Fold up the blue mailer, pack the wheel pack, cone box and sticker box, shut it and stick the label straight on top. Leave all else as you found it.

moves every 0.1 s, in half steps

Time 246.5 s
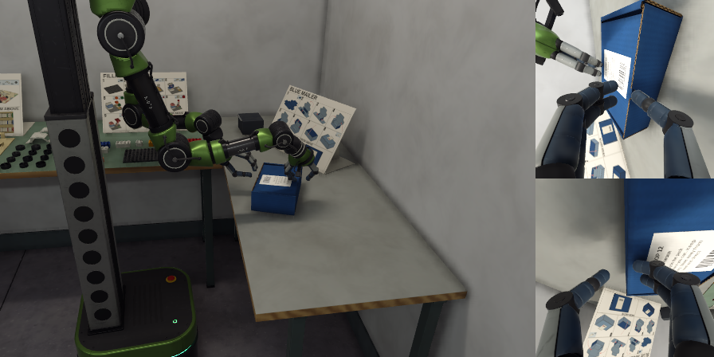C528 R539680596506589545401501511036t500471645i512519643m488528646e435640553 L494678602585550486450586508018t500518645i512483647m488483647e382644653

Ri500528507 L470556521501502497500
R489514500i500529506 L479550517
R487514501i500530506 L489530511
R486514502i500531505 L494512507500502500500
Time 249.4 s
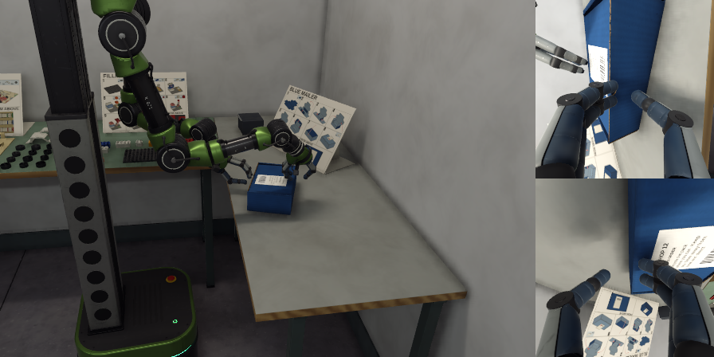C528 R536679596505589545401500511036t500472645i512525647m488526646e433640553 L489688605585550486451587508018t500518645i512483647m488483647e376644656

R479494502500498500500t500504500i500495500m500495500 L496528491
R477498503t500504500i500495500m500496500 L501524491
R477498503t500504500i500495500m500496500 L504516494
R479500502500498500500t500504500i500495500m500496500 L506508498
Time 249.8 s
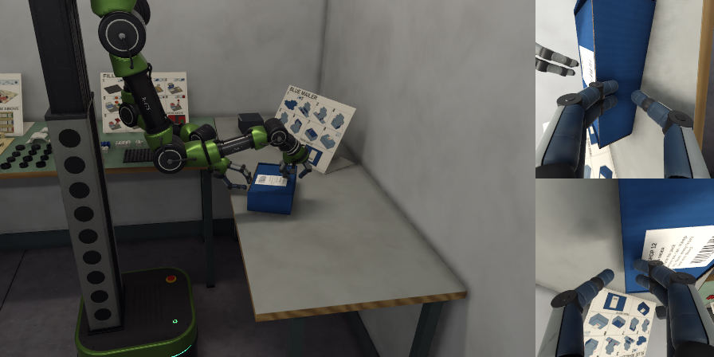C528 R533679596504589545400500510026t500477645i512519647m488521646e430641553 L489692603586550487451587508018t500518645i512483647m488483647e378644656

R479500502t500504500i500495500m500496500 L504502499
R477500503t500504500i500495500m500496500
R477498503499498498500t500504500i500495500m500496500
R484502502t500504500i500495500m500496500
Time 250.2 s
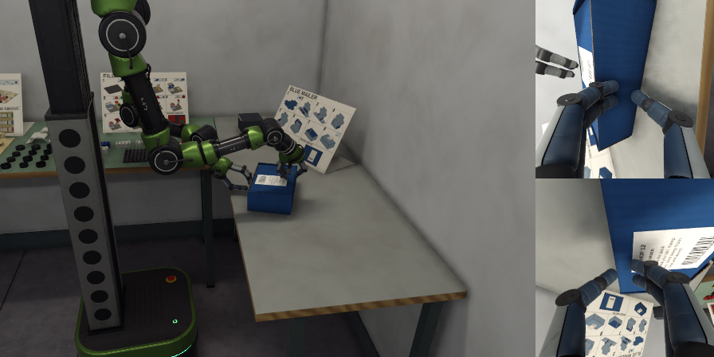C528 R530679597504589545400500509016t500482645i512514647m488517646e427642552 L490693603586550487451587508018t500518645i512483647m488483647e378644655

R492504501500498500500t500504500i500495500m500496500
Rt500504500i500495500m500495500
Rt500504500i500495500
Rt500504500i500495500m500495500
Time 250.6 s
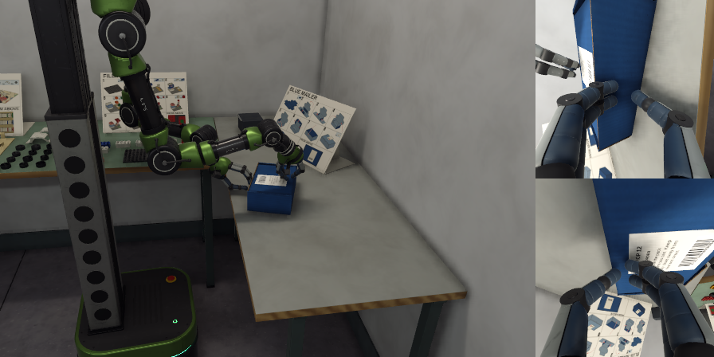C528 R529679597504589545400500508006t500487645i512508647m488512646e427642552 L490693603586550487451587508018t500518645i512483647m488483647e378644655

Rt500504500i500496500m500495500
Rt500504500m500495500
R498500501t500504500m500495500
R497502499t500504500
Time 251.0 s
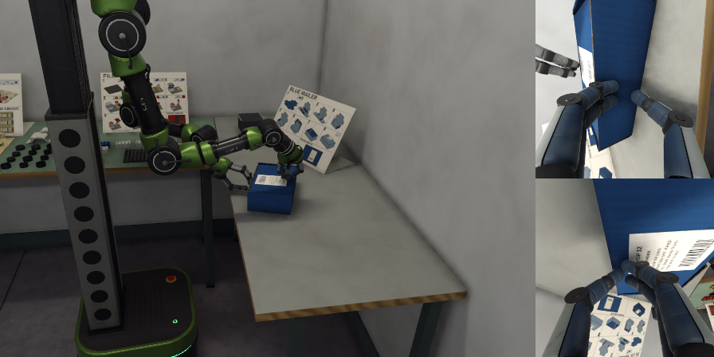C528 R529679597504589545400500508000t500492645i512504647m488506647e427642552 L490693603586550487451587508018t500518645i512483647m488483647e378644655

R497506499502500499500t500502499i500497499m500498499
Rt500509495i500491496m500492496
R496506500t500517490i500485492m500486493
R487506501t500518490i500484492m500486493
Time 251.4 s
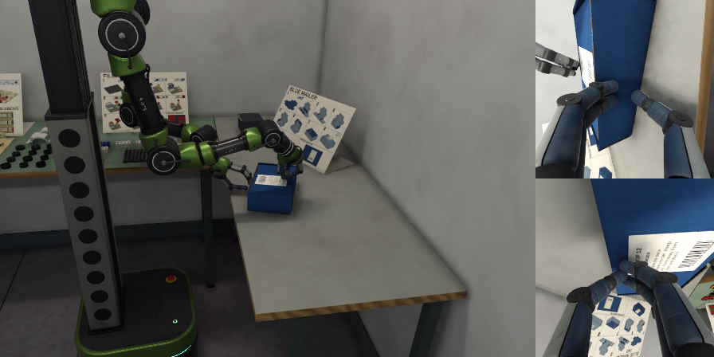C528 R529680597504589546400500508000t500496643i512502646m488502645e426642552 L490693603586550487451587508018t500518645i512483647m488483647e378644655

R477504503t500510495i500491495m500492496
R467504505t500503499i500497499m500497499
R462506507t500497501i500502501m500502501
R460506508i500503501
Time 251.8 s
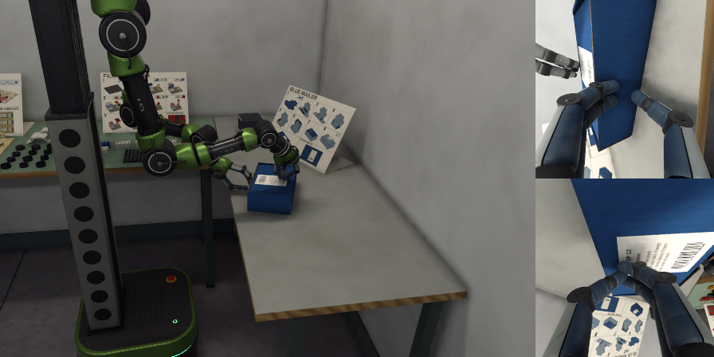C528 R525680597504589546400500508000t500495644i512500645m488502645e422643551 L490693603586550487451587508018t500518645i512483647m488483647e378644655

R462506507
R462506507
R464506506
R462506507
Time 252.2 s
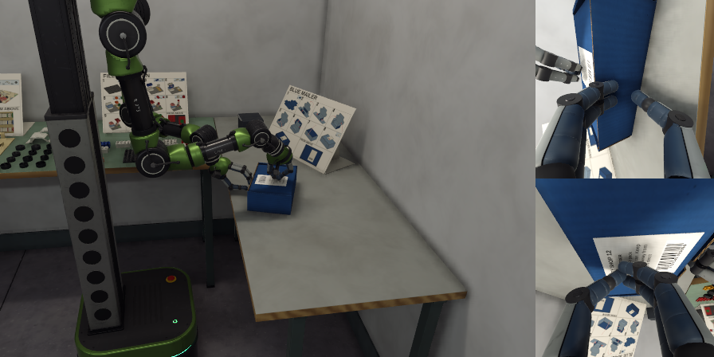C528 R519680598504589546400501508000t500494644i512500644m488503646e417644550 L490693603586550487451587508018t500518645i512483647m488483647e378644655

R462506507i500503502
R462506507t500499500
R462506507m500499500
R462506507i500504502
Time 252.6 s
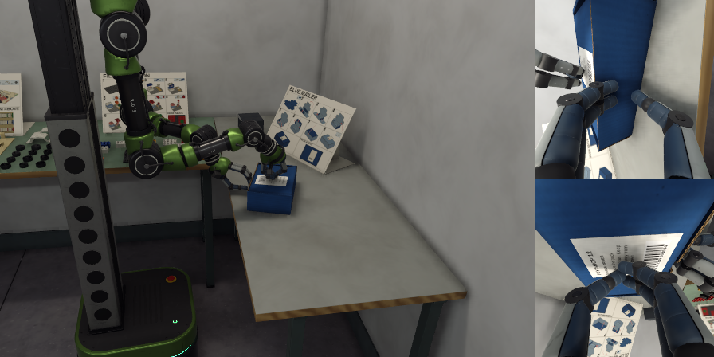C528 R513681599504589546400501508000t500493644i512500644m488503646e412644549 L490693603586550487451587508018t500518645i512483647m488483647e378644655

R462506507
R462506507
R461506505
R462506507
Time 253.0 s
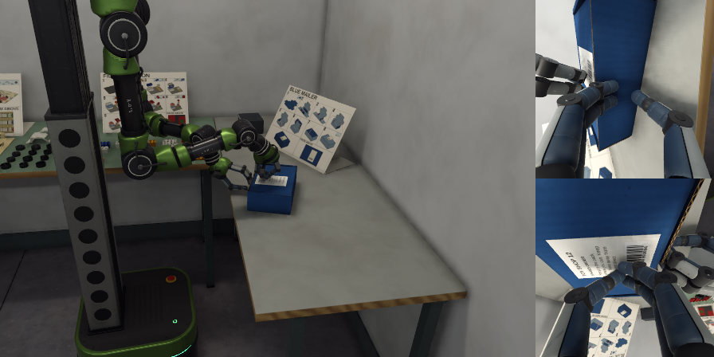C528 R508681600504589545400501508000t500493644i512500644m488503646e407644547 L490693603586550487451587508018t500518645i512483647m488483647e378644655

R464506506 Li500500499
R472506505i500505502
hold
R492506501t500499500
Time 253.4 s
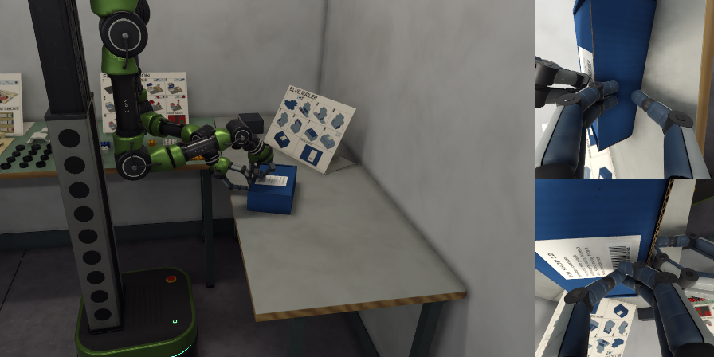C528 R503681601504589546400501508000t500493644i512500643m488503646e404644546 L490693603586550487451587508018t500518645i512483646m488483647e378644655

Li500500501
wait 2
R492506501 L498504501
R490508502 L498508501
R486508502 L498510501
R484508502i500506503 L500510500
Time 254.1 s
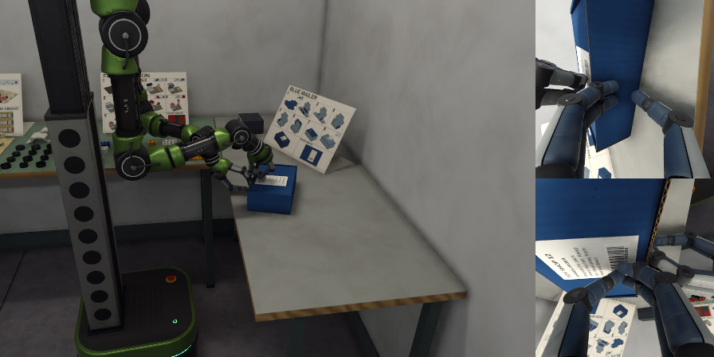C528 R503681601504589546400501508000t500492643i512499643m488502646e403644546 L490694603586550487451587508018t500518645i512483647m488483647e378644655

R479508502
R479508502 L500504500
hold
hold
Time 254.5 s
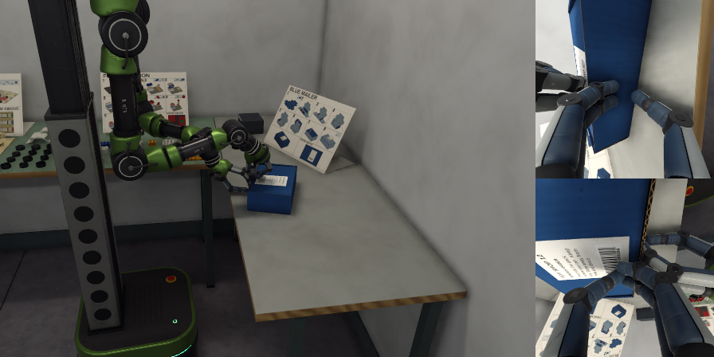C528 R500681601505589546400501508000t500492643i512499642m488502646e401644545 L490695603586550487451587508017t500518645i512483647m488483647e378644655

Rt500499500 Li500500499
hold
Ri500507504 L498500501
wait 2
R494498500 L492496501i500500501
R496486500i500508504m500501500 L477488503t500505501i500495501m500495500
R497460493t500490502i500517505m500510502 L445472509500502500500t500513501i500487501m500487500
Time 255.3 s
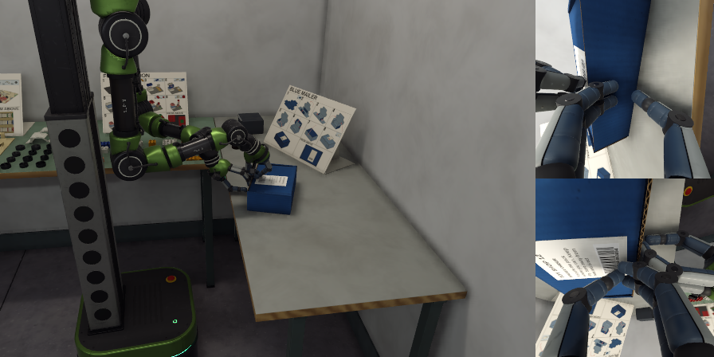C528 R500681601504589545400500508000t500491643i512502644m488502646e401644545 L489694603586550487451587508019t500519645i512482647m488482647e378644656

R504432483t500473503i500532504m500521502 L418454520t500521500i500479500m500479500
R508414471t500465502i500532502m500532501 L417438544501504504500t500522500i500478500m500478500
R508414460t500472500i500530499 L439430572502502506500
R510424444t500485499m500523499 L474430597503500507500
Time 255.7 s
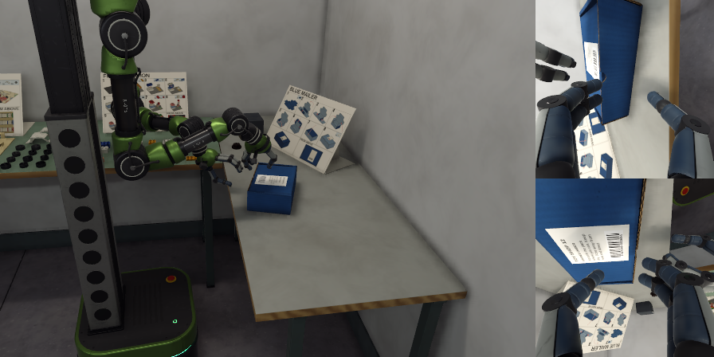C528 R501669597504589546400500508057t500459646i512535648m488530648e403644546 L476685609584552486449586509065t500542646i512460647m488460647e366643663

R511436437t500495499m500513499 L498434608503496507500
R508458451i500503499 L515438612502492506500
Rt500501500 L521440617501490504500
L524440618501490502500
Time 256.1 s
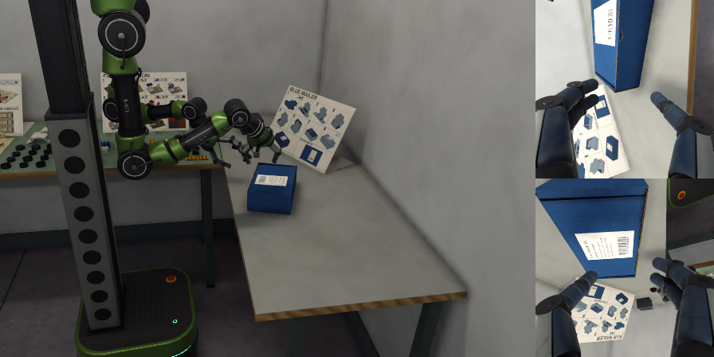C528 R503660588504589546400500508072t500454645i512544647m488542647e406644547 L477675628583555489445583508070t500544646i512457647m488457647e360642661

L524440618498492501500
Ri500499500 L524438618
Rt500501500 L521436617499498498500
L517434616501502497500
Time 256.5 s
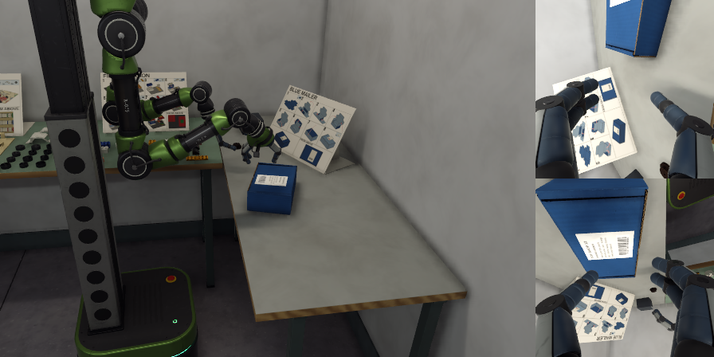C528 R503660588504589546400500508071t500455645i512544647m488543647e406644547 L481664649583556490445583506070t500544646i512457647m488457647e362642654

L512436610501504497500
L505454578501504497500
L501476540
hold
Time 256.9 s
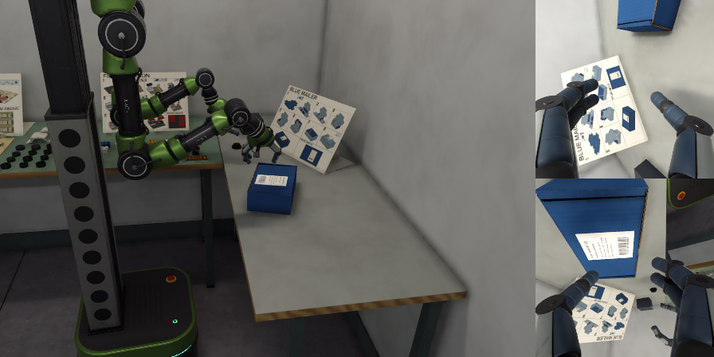C528 R503660589504589546400500508071t500456645i512543647m488543647e406644547 L482656663583555488446584507070t500544646i512457647m488457647e367643651

hold
L497498499
hold
hold
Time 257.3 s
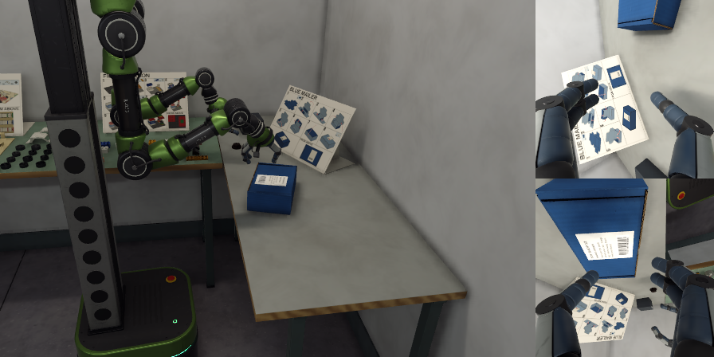C528 R503660588504589546400500508071t500456645i512543647m488543647e406644547 L482656663583555488446584507070t500544646i512457647m488457647e367643651

R491490463
R484482427
R475476400
R473474395
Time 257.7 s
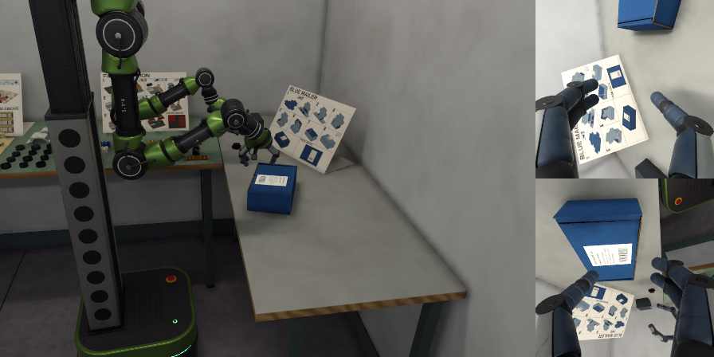C528 R500657577504589546400500508071t500456645i512543647m488543647e403644547 L482656663583554488446584507070t500544646i512457647m488457647e367643651

R472474393
R474474392
R475474394
R476474402498500501500
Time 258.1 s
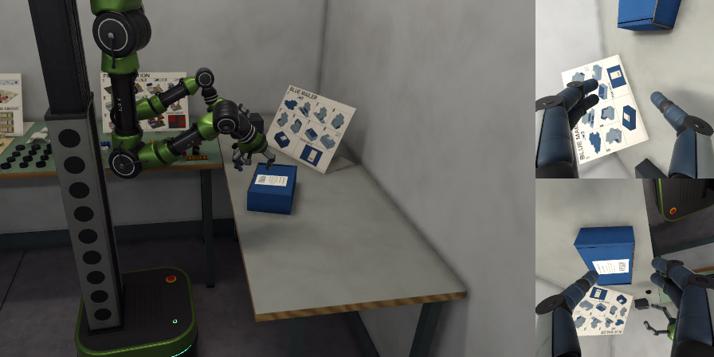C528 R496653558504589546400500508071t500456645i512543647m488543647e402644548 L482656663583555488446584507070t500544646i512457647m488457647e367643651

R481480432
R490490463
hold
hold
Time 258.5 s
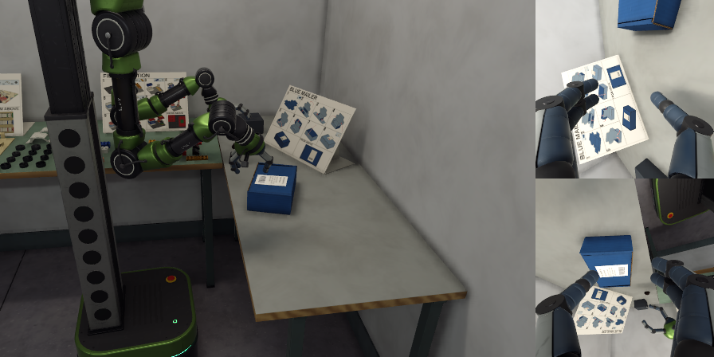C528 R495651552504589546400500508071t500456645i512543647m488543647e403644548 L482656663583555489446584507070t500544646i512457647m488457647e367643651

hold
hold
hold
hold
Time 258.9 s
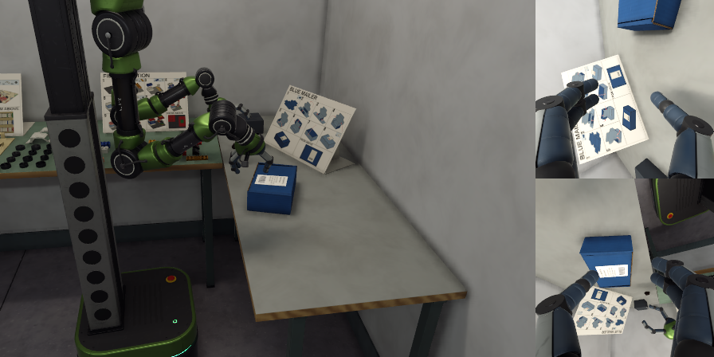C528 R495651552504589546400500508071t500456645i512543647m488543647e403644548 L482656663583555489446584507070t500544646i512457647m488457647e367643651

R497498499
hold
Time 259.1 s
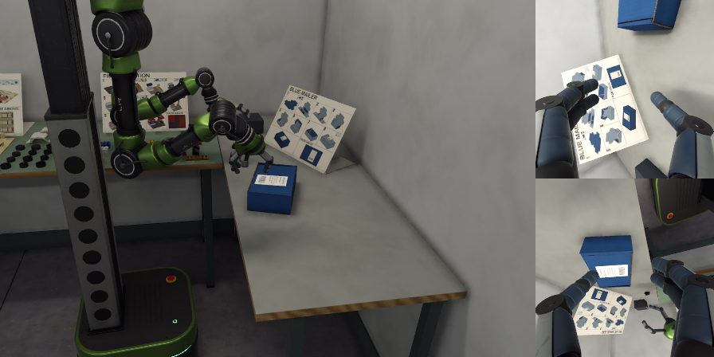C528 R495651552504589546400500508071t500456645i512543647m488543647e403644548 L482656663583555489446584507070t500544646i512457647m488457647e367643651

hold
hold
hold
hold
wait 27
done
